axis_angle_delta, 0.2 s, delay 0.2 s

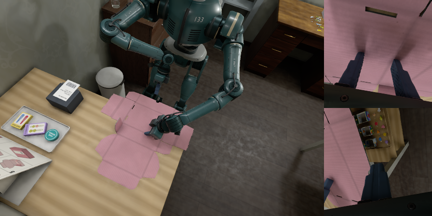R 362 -7 832, 47 2 -88, -88 -1 -47, 0. L 582 60 818, 1 -52 -86, 100 1 1, 45. Base. Camera 900 179 1632, -49 -12 -86, -43 90 12

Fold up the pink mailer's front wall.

right position: 2.8 0.1 -4.8; rotation: -0.15 0.97 -0.20 0.2
left position: 0.0 0.1 -1.5; rotation: 0.94 -0.34 0.06 0.9; gripper: 4.5
base: 0.0 0.0 0.0
